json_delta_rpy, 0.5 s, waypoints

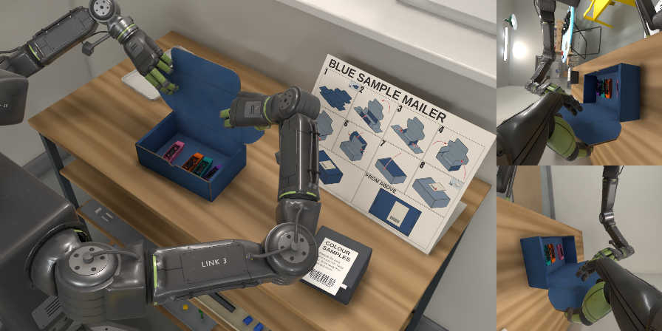R 582 -143 179, 52 35 -78, -50 86 5, 60, tips 15 9 124, 24 84 125, 6 84 125, -10 40 66, -22 39 60. L 590 114 181, 50 -39 -78, 57 82 -5, 60, tips 15 -9 124, 24 -84 125, 6 -84 125, -10 -40 66, -22 -39 60. Base. Camera -131 -680 999, 54 41 -73, 60 -80 0

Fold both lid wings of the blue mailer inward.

{"right": {"position": {"x": 0.6, "y": 0.8, "z": -1.2}, "grip": 0.62, "thumb": {"thumb_x": -0.1, "thumb_y": 0.4, "thumb_z": 0.0}, "index": {"index_x": -0.2, "index_y": 0.0, "index_z": 0.2}, "middle": {"middle_x": 0.0, "middle_y": 0.1, "middle_z": 0.0}, "ring": {"ring_x": 0.0, "ring_y": 0.1, "ring_z": -0.8}, "little": {"little_x": 0.3, "little_y": -0.1, "little_z": 0.0}}, "left": {"position": {"x": 0.1, "y": 2.2, "z": -1.0}, "rotation": {"roll": -0.2, "pitch": -0.2, "yaw": 0.0}, "thumb": {"thumb_x": 0.1, "thumb_y": -0.1, "thumb_z": 0.0}, "index": {"index_x": 0.0, "index_y": -0.2, "index_z": 0.0}, "middle": {"middle_x": 0.0, "middle_y": -0.1, "middle_z": 0.0}, "ring": {"ring_x": -0.1, "ring_y": 0.1, "ring_z": 0.0}, "little": {"little_x": 0.2, "little_y": 0.0, "little_z": 0.0}}, "base": {"forward": -0.2, "left": -0.1, "turn_left": 0.0}}
